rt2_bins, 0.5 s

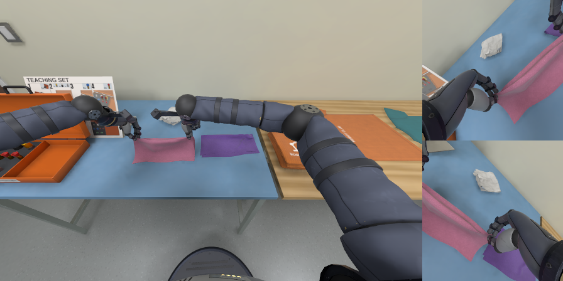R 581 69 98, -9 0 -100, 99 8 -9, 0, tips 16 42 122, 23 57 124, 7 57 123, -10 43 56, -22 42 51. L 586 306 98, -9 0 -100, -98 19 9, 0, tips 16 -42 122, 23 -57 125, 6 -56 124, -11 -43 56, -22 -42 51. Base. Head -3 46. Camera 131 -4 532, 70 -4 -72, -5 -100 0

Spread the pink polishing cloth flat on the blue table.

0 171 127 92 128 131 128 255 128 128 128 128 128 128 128 128 128 128 128 128 128 128 128 172 127 91 128 131 128 255 128 128 128 128 128 128 128 128 128 128 128 128 128 128 128 128 128 128 128 128
